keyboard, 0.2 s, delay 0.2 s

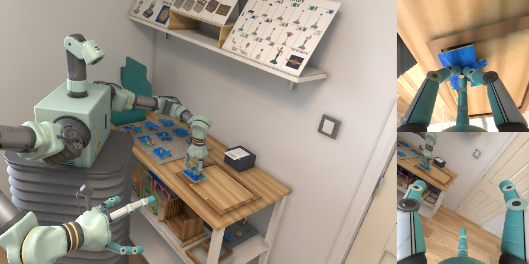R -90 566 629, 70 19 69, 71 -2 -71, 142, tips 0 -82 147, 71 41 147, -71 41 147. L 88 839 1276, 0 100 0, 59 0 81, 6, tips 0 8 146, 10 -6 146, -11 -7 146. Base. Camera 1710, 6 44 89, 99 -12 0

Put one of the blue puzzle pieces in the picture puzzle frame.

L> f7 x6
